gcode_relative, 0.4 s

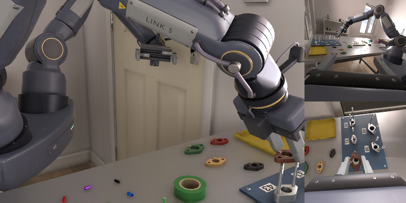R 680 -295 106, 47 32 -82, 57 -82 0, 34. L 423 225 173, 9 -99 -7, -99 -10 11, 110. Camera 481 -809 344, -7 95 -29, 100 7 0

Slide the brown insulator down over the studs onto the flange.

T1 G91 G1 X7.5 Y5.1 Z-5.0 A0.1 B0.1 C-1.5 S23.7
